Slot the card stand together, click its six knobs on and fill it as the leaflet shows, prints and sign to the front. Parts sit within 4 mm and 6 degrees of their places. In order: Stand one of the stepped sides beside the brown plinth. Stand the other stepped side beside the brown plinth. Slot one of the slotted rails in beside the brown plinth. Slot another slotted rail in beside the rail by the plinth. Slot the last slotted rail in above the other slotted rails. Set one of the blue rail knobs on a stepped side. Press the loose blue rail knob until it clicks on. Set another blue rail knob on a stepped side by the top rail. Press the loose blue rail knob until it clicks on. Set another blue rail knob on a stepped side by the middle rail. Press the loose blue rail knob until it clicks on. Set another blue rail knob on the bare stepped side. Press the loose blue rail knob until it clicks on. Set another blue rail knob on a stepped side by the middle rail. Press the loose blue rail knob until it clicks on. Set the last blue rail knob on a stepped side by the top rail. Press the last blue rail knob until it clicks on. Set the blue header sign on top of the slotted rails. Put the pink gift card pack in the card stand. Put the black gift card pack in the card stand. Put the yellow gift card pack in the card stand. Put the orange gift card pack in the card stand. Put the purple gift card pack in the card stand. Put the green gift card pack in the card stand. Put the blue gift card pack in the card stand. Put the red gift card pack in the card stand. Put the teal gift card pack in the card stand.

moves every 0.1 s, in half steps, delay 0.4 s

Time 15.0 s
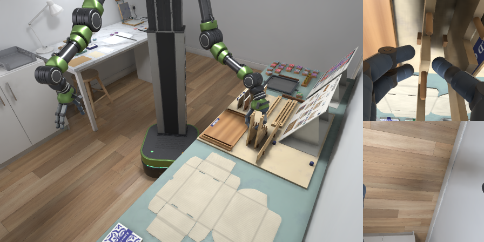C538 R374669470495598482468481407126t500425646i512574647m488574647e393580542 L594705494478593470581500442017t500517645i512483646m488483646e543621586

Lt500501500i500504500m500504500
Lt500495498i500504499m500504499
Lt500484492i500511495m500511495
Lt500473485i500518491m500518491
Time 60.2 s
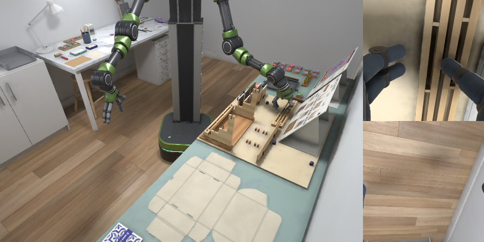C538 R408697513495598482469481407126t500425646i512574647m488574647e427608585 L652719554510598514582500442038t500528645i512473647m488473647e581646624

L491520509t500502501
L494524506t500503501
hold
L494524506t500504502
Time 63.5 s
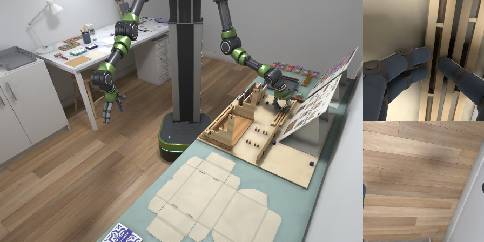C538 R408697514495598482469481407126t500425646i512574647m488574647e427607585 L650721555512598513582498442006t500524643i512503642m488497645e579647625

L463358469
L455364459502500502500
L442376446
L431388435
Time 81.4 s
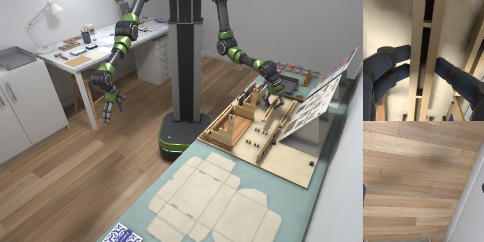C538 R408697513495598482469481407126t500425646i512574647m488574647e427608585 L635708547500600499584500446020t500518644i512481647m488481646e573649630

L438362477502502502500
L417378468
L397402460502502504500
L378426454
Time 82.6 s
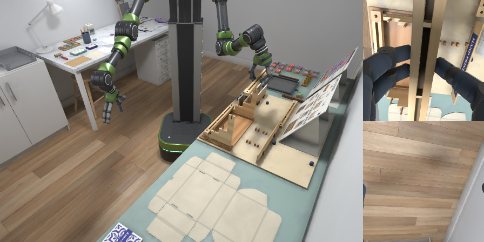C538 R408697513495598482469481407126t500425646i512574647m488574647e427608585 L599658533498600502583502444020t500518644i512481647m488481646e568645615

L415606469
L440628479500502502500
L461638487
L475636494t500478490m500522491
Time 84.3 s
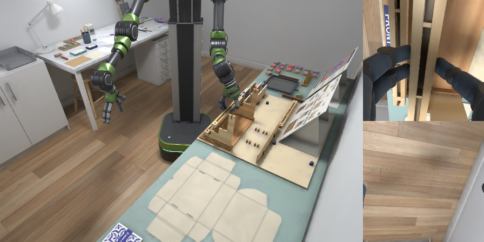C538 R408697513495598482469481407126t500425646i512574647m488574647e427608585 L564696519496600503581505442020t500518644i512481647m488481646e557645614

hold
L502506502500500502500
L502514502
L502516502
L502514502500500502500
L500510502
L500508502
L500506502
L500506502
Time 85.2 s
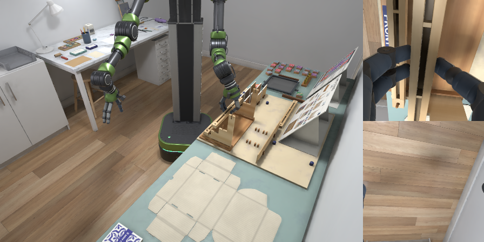C538 R408697513495598482469481407126t500425646i512574647m488574647e427608585 L564697518495600503581506442020t500518644i512481647m488481646e557645614

hold
hold
hold
hold
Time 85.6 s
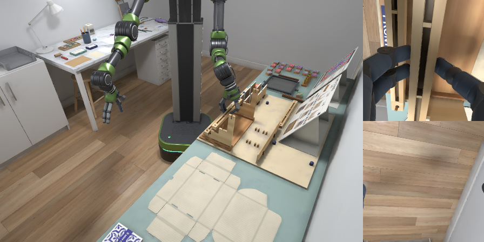C538 R408697513495598482469481407126t500425646i512574647m488574647e427608585 L564699518494600503581507442020t500518644i512481647m488481646e557645614

L500508502
L500520502t500478491i500523490m500522490
L502526502
L502528502
L502520502
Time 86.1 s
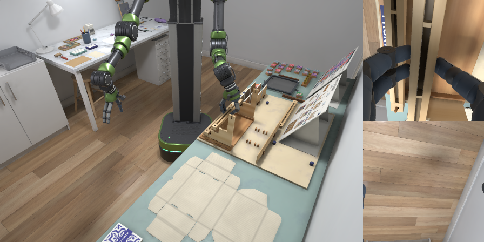C538 R408697513495598482469481407126t500425646i512574647m488574647e427608585 L564700518494600503581506442020t500518644i512481647m488481646e557645614

L502514502
hold
L500502502
hold
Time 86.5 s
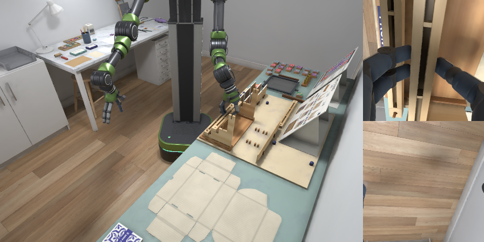C538 R408697513495598482469481407126t500425646i512574647m488574647e427608585 L564703518494600503581507442020t500518644i512482646m488482646e557645614

hold
Lt500488496i500512496m500511496
Lt500499500i500500501m500501500
Lt500502500i500499500m500499500
Lt500503500i500498500m500498500
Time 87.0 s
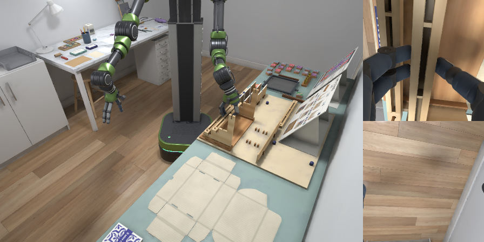C538 R408697513495598482469481407126t500425646i512574647m488574647e427608585 L564705519494600503581506442020t500518644i512482646m488482646e557645614

Lt500504500i500497499m500497500
Lt500506500i500493499m500494500
Li500494500
Lt500504501
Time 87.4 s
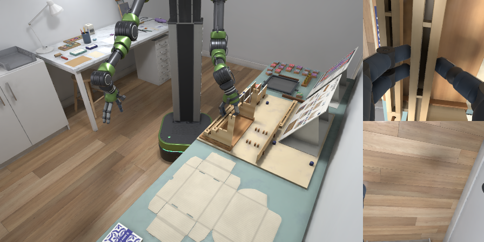C538 R408697513495598482469481407126t500425646i512574647m488574647e427608585 L564705518494600503581506442024t500520645i512480647m488480647e557645614

hold
Lm500499500
L502482502t500501500
L504454502
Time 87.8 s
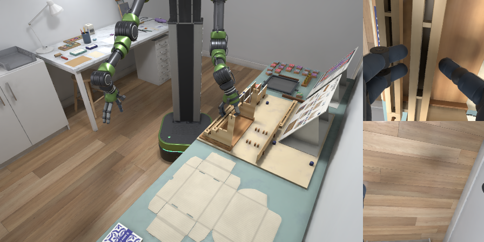C538 R408697513495598482469481407126t500425646i512574647m488574647e427608585 L564705518494600503581506442035t500526645i512474646m488474647e557645614

L512418501
L522388502
L544374502502500498500
L568374501
L594390499504500496500
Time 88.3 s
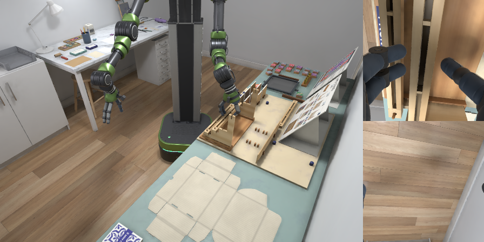C538 R408697513495598482469481407126t500425646i512574647m488574647e427608585 L564702518494600503581506442038t500528646i512473647m488473647e557645614

L618412499506500496500
L634438499506500494500
L644458499506500494500
L651476504506500494500
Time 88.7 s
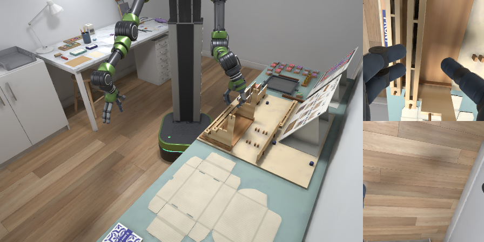C538 R408697513495598482469481407126t500425646i512574647m488574647e427608585 L572683518495600503581506442038t500528645i512473647m488473647e559644612

L653486510503500492500
L652492520503500492500
L651494530503500492500
L646496545503502492500
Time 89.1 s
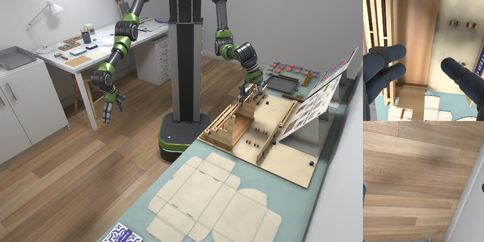C538 R408697513495598482469481407126t500425646i512574647m488574647e427608585 L592673518498600506581505442038t500528645i512473647m488473647e565641607

L641496559503502492500
L636498571505500492500
L629502580
L623516586506500494500
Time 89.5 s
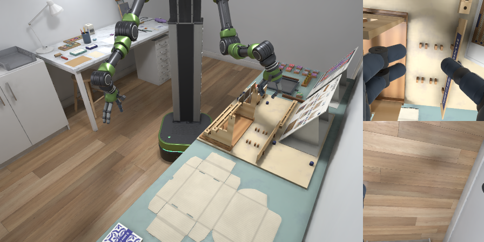C538 R408697513495598482469481407126t500425646i512574647m488574647e427608585 L616672520502600509582504442038t500528645i512473647m488473647e573639605

L617534587504500494500
L607560582504500494500
L596584573504500494500
L577606560
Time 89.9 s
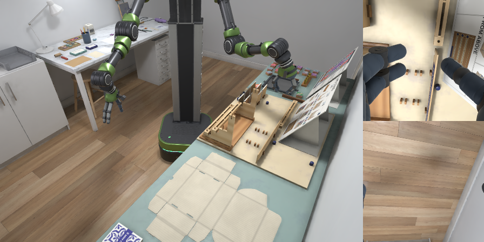C538 R408697513495598482469481407126t500425646i512574647m488574647e427608585 L638672531505599511581502442038t500528645i512473647m488473647e581639609

L560626547502500496500
L541634535
L526632524500500496500
L515618515
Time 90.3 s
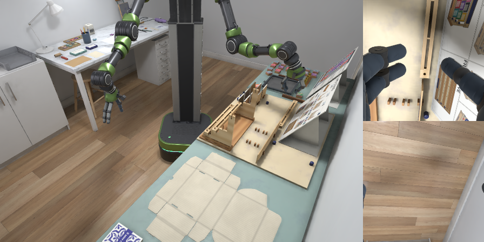C538 R408697513495598482469481407126t500425646i512574647m488574647e427608585 L655682543508599513581501442038t500528645i512473647m488473647e586641615

L507598509
L502568506
L498540504
L498516504
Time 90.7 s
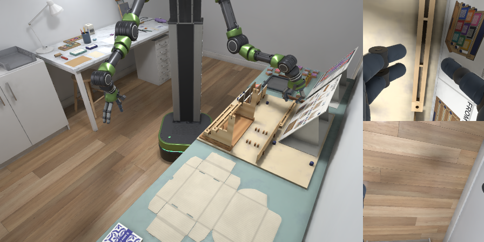C538 R408697513495598482469481407126t500425646i512574647m488574647e427608585 L662703548509599514582501442038t500528645i512473647m488473647e587641618

hold
hold
hold
hold
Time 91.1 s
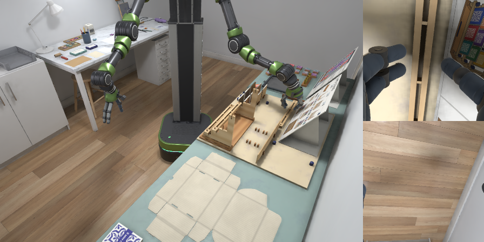C538 R408697513495598482469481407126t500425646i512574647m488574647e427608585 L663714549510599514581500442038t500528645i512473647m488473647e589641617

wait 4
L496514500
L494530500
L494542500
L496544500
L498538502
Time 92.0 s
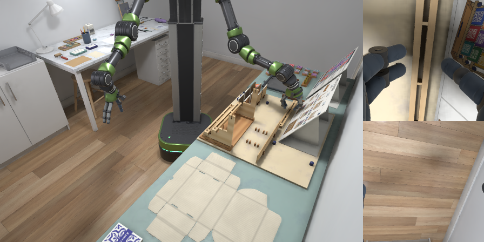C538 R408697513495598482469481407126t500425646i512574647m488574647e427608585 L662714549510599514581500442038t500528645i512473647m488473647e588641617

L500530502500502500500
hold
hold
hold
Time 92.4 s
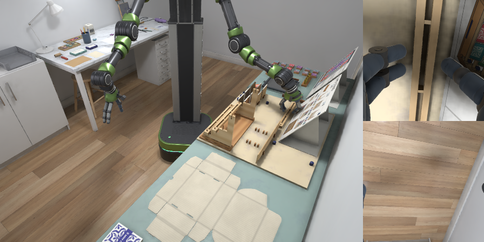C538 R408697513495598482469481407126t500425646i512574647m488574647e427608585 L662721549510599514581500442038t500528645i512473647m488473647e589640616

L498500502
hold
hold
Lt500495500i500505500m500505500
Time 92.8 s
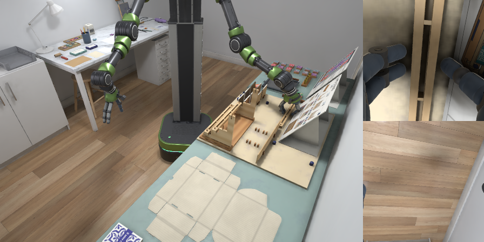C538 R408697513495598482469481407126t500425646i512574647m488574647e427608585 L662724549510599514581500441038t500528645i512473647m488473646e590639614

hold
Li500505500
Lt500495500i500505500m500505500
Lt500495500i500505500m500505500
Lt500500501i500505500m500506500
Lt500502500i500501500
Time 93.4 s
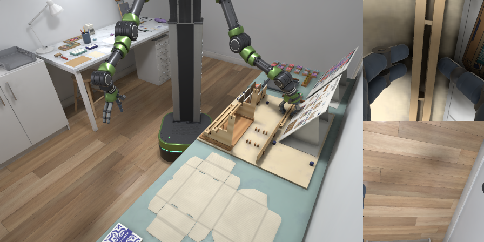C538 R408697513495598482469481407126t500425646i512574647m488574647e427607585 L662724549510599514581500441031t500524645i512477647m488474647e590639614

hold
Lm500507499
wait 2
Lm500507499
hold
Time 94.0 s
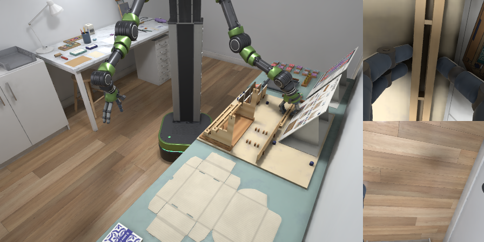C538 R408697513495598482469481407126t500425646i512574647m488574647e427607585 L661724549509599514581501441028t500523646i512480647m488476647e590639614

Lm500504499
Lt500490497i500509497m500509497
Lt500480492i500516494m500517494
Lt500474488i500522491m500521492
Lt500482493i500518494m500513496
L500482502t500483493i500518493
L498454502t500481492i500520492m500515495
L498418500t500482493i500519493m500515495
L494386500t500486495i500516494m500511496
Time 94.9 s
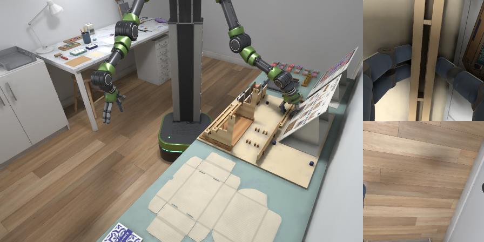C538 R408697513495598482469481407126t500425646i512574647m488574647e427607585 L662724549510599514581501441020t500519644i512482646m488481645e590639614

L492364499t500485494i500517494m500512496
L486352499t500482493i500519493m500514495
L480350496t500479491i500521492m500516494
L471352490t500478490i500522491m500517493
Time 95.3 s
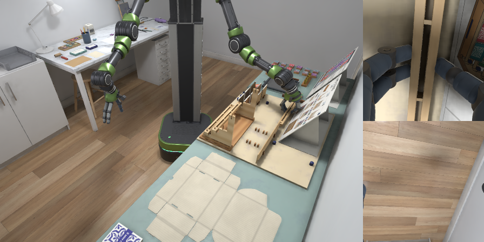C538 R408697513495598482469481407126t500425646i512574647m488574647e427608585 L662719549510599514581500441020t500519644i512482646m488481646e589640616

L455362484502498502500
L434374475
L409394465
L390414457502500502500
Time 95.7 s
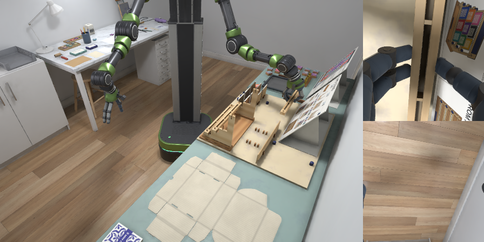C538 R408697513495598482469481407126t500425646i512574647m488574647e427608585 L660697548510599514581500441020t500519644i512482646m488482646e586642619

L378432452
L371440448502500504500
L369444448
L369444448
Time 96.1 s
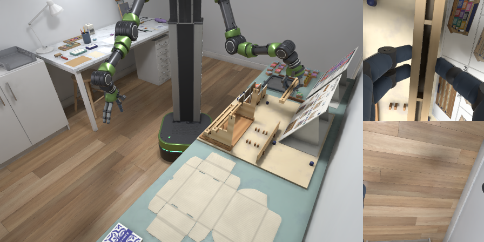C538 R408697513495598482469481407126t500425646i512574647m488574647e427607585 L652677545510599514581500442020t500519644i512482646m488482646e584642616

L369444448
L369444448502498502500
L369444448
L369444448502498504500
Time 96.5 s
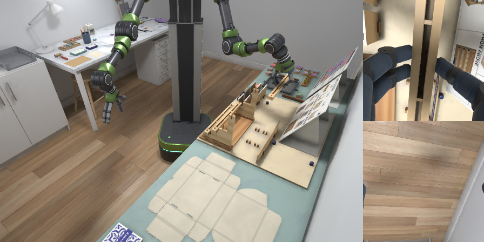C538 R408697513495598482469481407126t500425646i512574647m488574647e427608585 L632667536509598515581501442020t500519644i512482646m488482646e578642612

L369446448
L369446448
L369454448
L372472450500500502500
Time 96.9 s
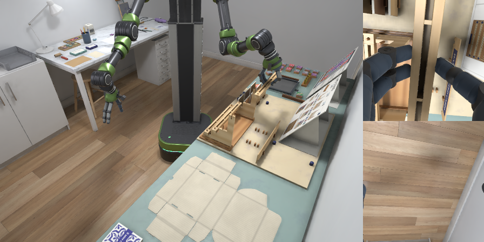C538 R408697513495598482469481407126t500425646i512574647m488574647e427608585 L612659528508598516581502442020t500519644i512482646m488482646e572639606

L384508455
L409560465500500502500
L436602477
L461630487500500502500
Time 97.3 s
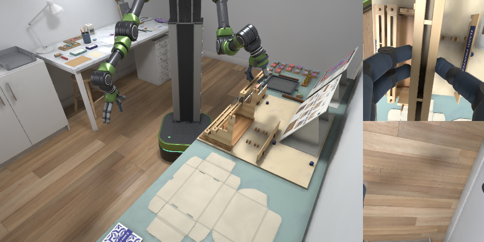C538 R408697513495598482469481407126t500425646i512574647m488574647e427608585 L592651519507598516582503443020t500519644i512482646m488482646e565635597

L477636494t500479491m500517493
L488632499
L494616500
L496596502
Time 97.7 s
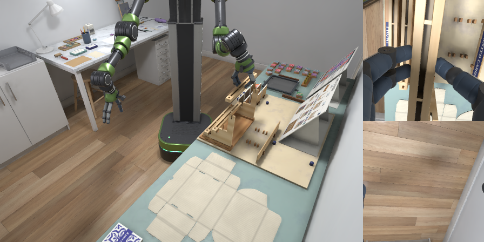C538 R408697513495598482469481407126t500425646i512574647m488574647e427608586 L576657513507598517582504443020t500519644i512482646m488482646e558633594

L498568502
hold
hold
hold
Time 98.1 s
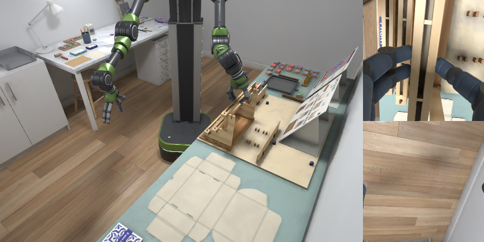C538 R408697513495598482469481407126t500425646i512574647m488574647e427608586 L573678512506598517582505443020t500519644i512482646m488482646e557636598

hold
hold
hold
hold
